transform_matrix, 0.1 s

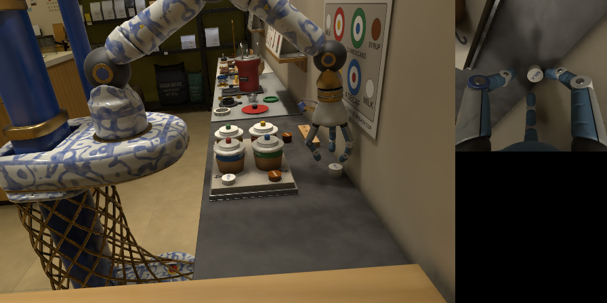R 618 -67 70, 6 0 -100, 99 13 6, 53, tips 0 -35 147, 30 17 146, -30 17 147. Base. Camera 369 -808 453, -3 90 -43, 100 -1 -9
matrix: -0.128 0.990 0.058 0.618 0.992 0.129 -0.001 -0.067 -0.008 0.057 -0.998 0.070; gripper: 0.053; thumb: 0.000 -0.035 0.147; index: 0.030 0.017 0.146; middle: -0.030 0.017 0.147
base: 0.000 0.000 0.000

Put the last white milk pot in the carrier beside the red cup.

matrix: -0.105 0.992 0.068 0.626 0.994 0.105 -0.004 -0.066 -0.012 0.067 -0.998 0.058; thumb: 0.000 -0.034 0.147
